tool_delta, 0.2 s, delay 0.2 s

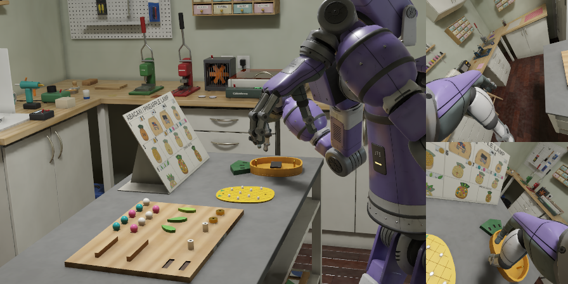R 144 579 2073, -1 100 1, -42 -1 91, 14, tips 15 27 124, 15 68 125, 6 43 74, -10 40 66. L 117 288 1125, 0 100 0, 93 0 37, 96, tips 15 12 123, 21 -106 124, 4 -106 125, -13 -107 122. Base. Camera 1569, -1 26 97, 100 4 0

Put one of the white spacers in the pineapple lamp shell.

R593416509501501440501t500499500i500500500m500500500r500500500 L500500500500500500500 B500500500
